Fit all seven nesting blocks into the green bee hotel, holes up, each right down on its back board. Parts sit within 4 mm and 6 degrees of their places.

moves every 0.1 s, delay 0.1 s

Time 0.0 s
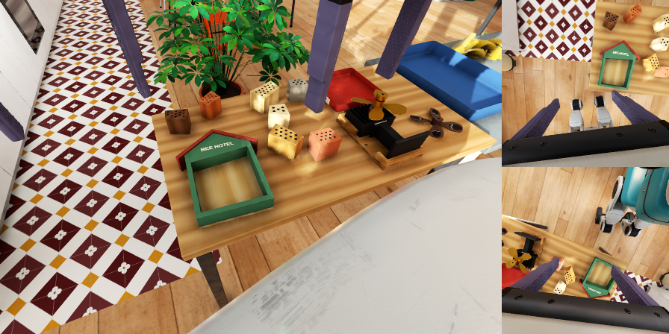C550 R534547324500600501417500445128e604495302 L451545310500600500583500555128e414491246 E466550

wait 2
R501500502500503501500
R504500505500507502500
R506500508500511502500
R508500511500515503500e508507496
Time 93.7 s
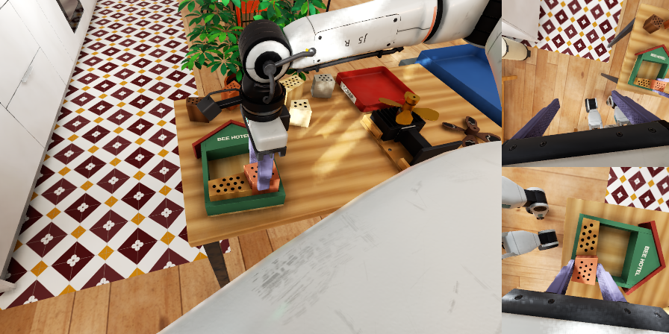C552 R504608329500600500477500597054e578528334 L412541291500600500583500555128e391493222 E466552

R501508499
R501504500
R500501500
hold
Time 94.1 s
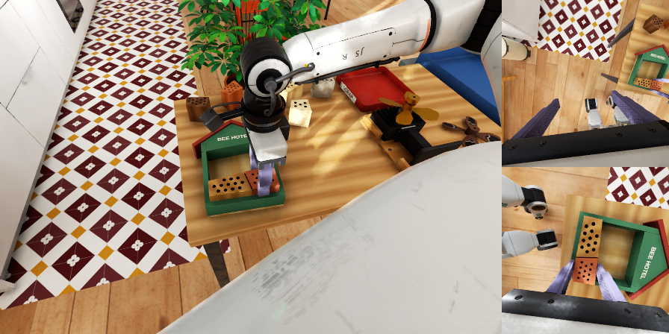C552 R504612328500600500477500597054e578529334 L412541291500600500583500555128e391493222 E466552

hold
R500500500500500500511
hold
hold
hold
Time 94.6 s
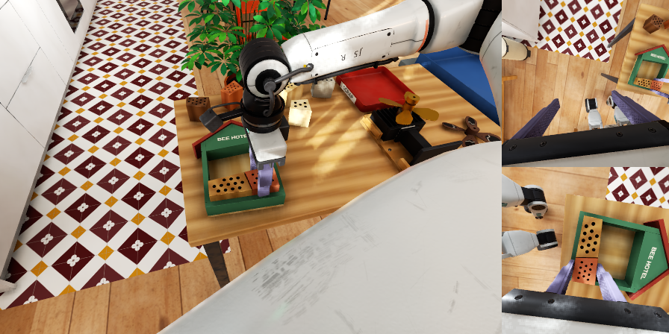C552 R504612328500600500477500597065e578529334 L412541291500600500583500555128e391493222 E466552

hold
hold
R500496500
R500487500
R500471500e503486498
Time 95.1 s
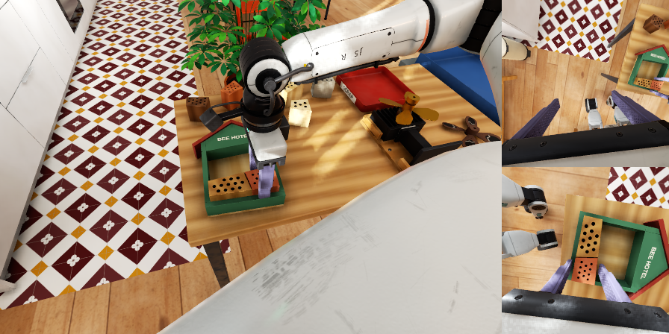C552 R504610328500600500477500597065e578528334 L412541291500600500583500555128e391493222 E466552

R500452500e503480497
R500450500e503479496
R500465499e501485497
R500482500e499494499
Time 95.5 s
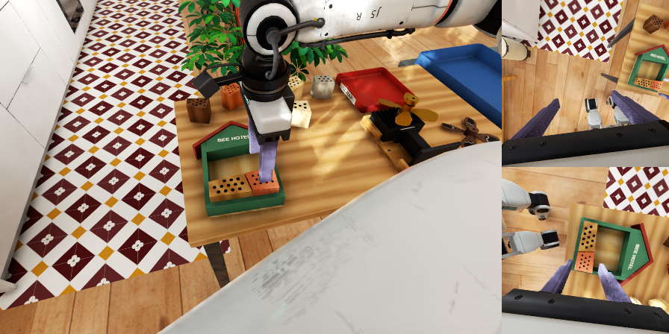C552 R504592328499600501477499597065e580521332 L412541291500600500583500555128e391493222 E466552

R500493500
hold
hold
hold
B504500502
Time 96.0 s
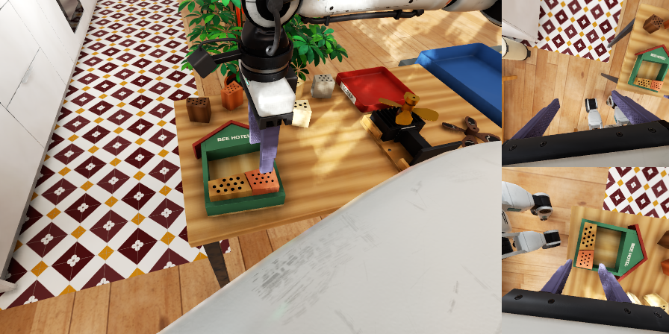C552 R504589328500600500477500597065e579520332 L412541291500600500583500555128e391493222 E466552

B517500507
B533500514
B544501518
B546501519
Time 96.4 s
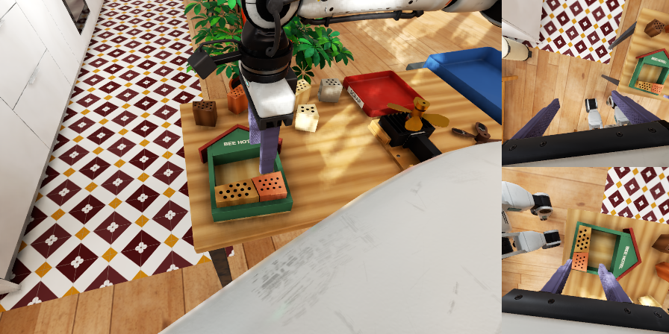C552 R504589328500600501477499597065e577520335 L412541291500600500583500555128e390493223 E466552

B540501517
B526500511
hold
hold
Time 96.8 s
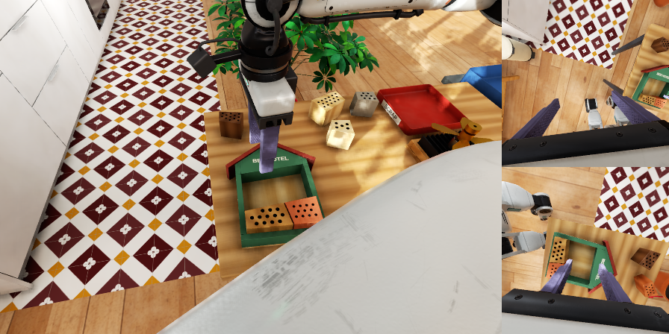C552 R505589328500600500477500597065e580520331 L412542291500600500583500555128e392493221 E466552

hold
hold
hold
hold
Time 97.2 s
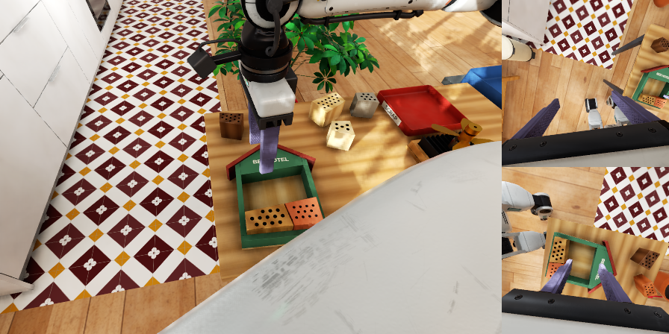C552 R504589328500600500477500597065e580520332 L412541291500600500583500555128e392493222 E466552

hold
hold
R501502508500498500496
R502505520500495500500
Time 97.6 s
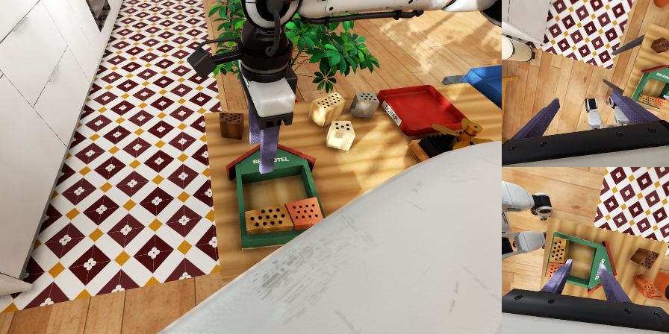C552 R504589329500600500476500597065e580521332 L412541291500600500583500555128e391493222 E466552

R503510539500491500500
R504514556500487500500
R505516564500485500500
R506516567500484500500
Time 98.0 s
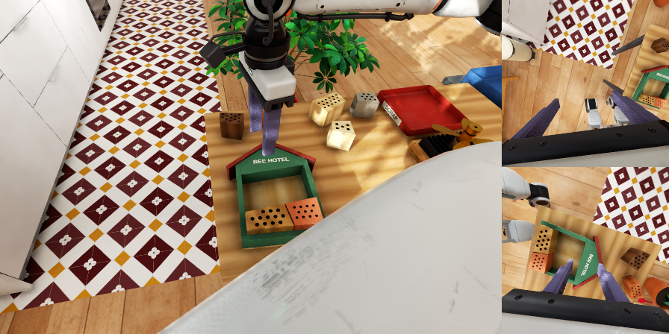C552 R506594348500600500462500592061e579524333 L412541291500600500583500555128e391493222 E466552

R506516568501484500500e484506506
R505517568501485501500e478505507
R505516565501485501500
R504515561502485500500
